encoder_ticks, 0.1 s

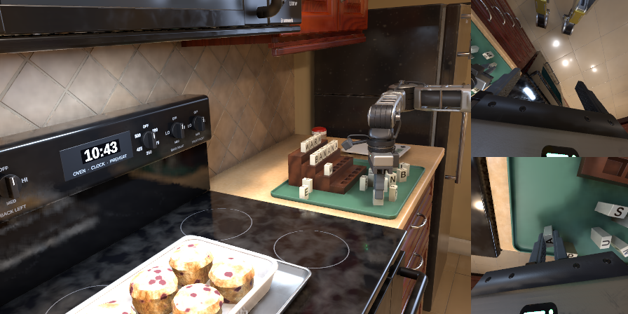R joints 84 64 -86 112 -93 89 74, 404 -276 37, 0 1 -100, -43 -90 0, 15. L joints 127 14 -83 103 -51 96 -86, 280 -12 276, 0 0 -100, 0 100 0, 110. Torso joints 424. Camera 1006 612 470, -22 -93 -29, -97 25 -6
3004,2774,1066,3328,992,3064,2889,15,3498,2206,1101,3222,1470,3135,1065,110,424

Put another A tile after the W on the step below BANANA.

3006,2774,1067,3328,993,3066,2890,0,3498,2206,1101,3222,1470,3135,1065,110,424
